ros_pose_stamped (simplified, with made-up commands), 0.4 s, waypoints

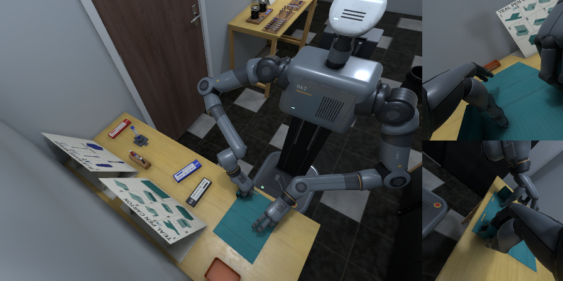R 429 -129 34, 7 -6 -100, 11 99 -5, 22, tips 17 27 124, 25 65 124, 6 66 124, -13 40 64. L 506 10 37, 36 -25 -90, -92 7 -39, 96, tips 17 12 121, 29 -106 123, 6 -107 125, -13 -40 67. Base. Camera 791 52 1021, -43 -40 -81, -57 82 -10
right_pose: {position: {x: 0.4288, y: -0.1293, z: 0.0338}, orientation: {x: 0.055, y: 0.997, z: -0.028, w: 0.036}}
right_gripper: {position: 0.0215}
right_thumb: {thumb_x: 0.0171, thumb_y: 0.0273, thumb_z: 0.1237}
right_index: {index_x: 0.0252, index_y: 0.0651, index_z: 0.1240}
right_middle: {middle_x: 0.0056, middle_y: 0.0655, middle_z: 0.1241}
right_ring: {ring_x: -0.0132, ring_y: 0.0404, ring_z: 0.0643}
left_pose: {position: {x: 0.5057, y: 0.0096, z: 0.0375}, orientation: {x: -0.647, y: 0.728, z: -0.222, w: 0.053}}
left_gripper: {position: 0.0960}
left_thumb: {thumb_x: 0.0167, thumb_y: 0.0125, thumb_z: 0.1212}
left_index: {index_x: 0.0291, index_y: -0.1060, index_z: 0.1234}
left_middle: {middle_x: 0.0056, middle_y: -0.1066, middle_z: 0.1246}
left_ring: {ring_x: -0.0131, ring_y: -0.0403, ring_z: 0.0668}
base: {forward: 0.0000, left: 0.0000, turn_left: 0.000}

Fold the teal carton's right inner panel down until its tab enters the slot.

right_pose: {position: {x: 0.4295, y: -0.1278, z: 0.0335}, orientation: {x: 0.055, y: 0.997, z: -0.028, w: 0.036}}
right_gripper: {position: 0.0187}
right_thumb: {thumb_x: 0.0172, thumb_y: 0.0293, thumb_z: 0.1232}
right_index: {index_x: 0.0251, index_y: 0.0649, index_z: 0.1240}
right_middle: {middle_x: 0.0056, middle_y: 0.0649, middle_z: 0.1241}
right_ring: {ring_x: -0.0133, ring_y: 0.0409, ring_z: 0.0636}
left_pose: {position: {x: 0.5047, y: 0.0113, z: 0.0306}, orientation: {x: -0.649, y: 0.725, z: -0.226, w: 0.055}}
left_thumb: {thumb_x: 0.0170, thumb_y: 0.0179, thumb_z: 0.1190}
left_index: {index_x: 0.0295, index_y: -0.1052, index_z: 0.1238}
left_middle: {middle_x: 0.0056, middle_y: -0.1068, middle_z: 0.1246}
left_ring: {ring_x: -0.0131, ring_y: -0.0403, ring_z: 0.0669}
